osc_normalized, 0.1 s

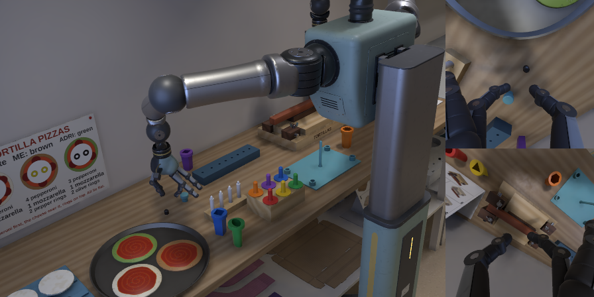R 475 -352 312, 0 0 -100, -65 76 0, 26, tips 0 -23 145, 23 103 129, 0 21 147, -23 103 129. L 463 450 77, -1 -2 -100, 82 58 -2, 32, tips 0 25 145, 23 -103 129, 0 -24 147, -23 -102 129. Base. Camera -716 1155 949, 69 -56 -47, -66 -75 -8

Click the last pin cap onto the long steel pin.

[0.000, 0.000, 0.000, 0.000, 0.000, 0.000, 0.58, 0.000, 0.000, 0.000, 0.000, 0.000, 0.000, 0.000, 0.000, 0.000, 0.000, 0.000, 0.000, 0.000, 0.026, -0.058, 0.000, 0.000, 0.000, 0.50, 0.000, 0.000, 0.000, 0.000, 0.000, 0.000, 0.000, 0.000, 0.000, 0.000, 0.000, 0.000, 0.000, 0.000, 0.000]
